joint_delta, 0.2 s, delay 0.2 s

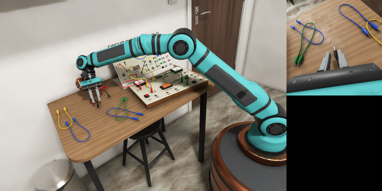R joints -64 42 61 33 100 56, 351 857 801, -64 -8 -77, -13 99 0, 23. Base. Camera -513 671 1298, 85 -8 -52, -18 -97 -15

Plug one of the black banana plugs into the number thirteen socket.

R499506516497484486500 B500500500
